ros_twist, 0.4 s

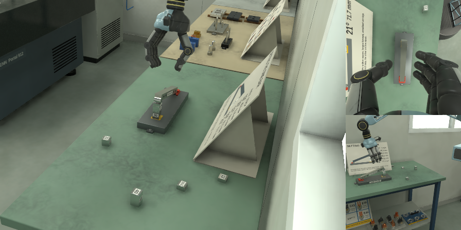R 792 290 199, -10 -27 -96, -93 37 -1, 56, tips 0 -40 176, 30 39 178, 0 39 178, -30 40 178. Base. Camera 689 -922 709, 10 86 -51, 99 -7 8

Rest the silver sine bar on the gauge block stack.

twist: {linear: {x: -0.012, y: -0.030, z: 0.044}, angular: {x: 0.00, y: 0.00, z: 0.00}}
gripper: {position: 0.060}
thumb: {thumb_x: 0.000, thumb_y: 0.000, thumb_z: 0.000}
index: {index_x: 0.000, index_y: 0.000, index_z: 0.000}
middle: {middle_x: 0.000, middle_y: 0.000, middle_z: 0.000}
ring: {ring_x: 0.000, ring_y: 0.000, ring_z: 0.000}
cmd_vel: {linear: {x: 0.000, y: 0.000}, angular: {z: 0.000}}
